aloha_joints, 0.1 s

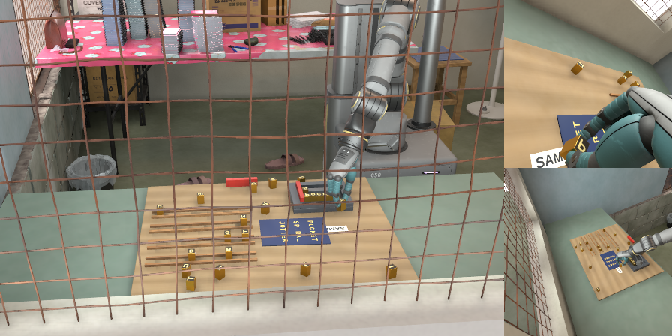R joints 4 17 -21 107 -22 23 46, 501 -217 82, 5 1 -100, 64 -77 2, 4, tips 13 26 104, 14 50 105, 6 37 54. Torso joints 485. Base. Camera 1624 -494 743, -89 7 -45, 8 100 -1
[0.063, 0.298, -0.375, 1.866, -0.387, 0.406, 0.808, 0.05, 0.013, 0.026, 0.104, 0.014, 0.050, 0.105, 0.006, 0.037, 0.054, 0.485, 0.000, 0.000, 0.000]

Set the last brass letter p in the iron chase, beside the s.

[-0.182, 0.339, -0.593, 1.855, -0.551, 0.624, 1.374, 0.00, 0.014, 0.039, 0.100, 0.015, 0.038, 0.101, 0.006, 0.037, 0.054, 0.485, 0.000, 0.000, 0.000]
